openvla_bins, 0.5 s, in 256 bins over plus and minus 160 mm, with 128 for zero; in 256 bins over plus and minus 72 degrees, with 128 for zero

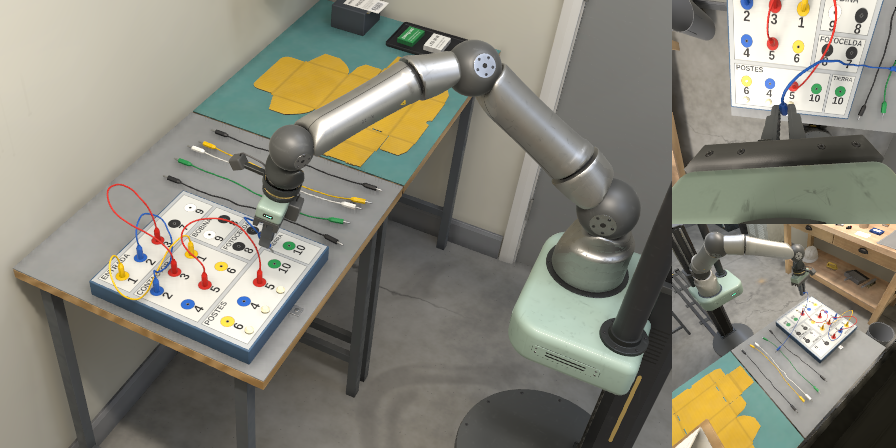R -128 25 1603, -24 69 68, 27 -63 73, 10. Camera 1284, 6 -74 -67

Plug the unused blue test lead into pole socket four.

97 172 141 139 103 154 0
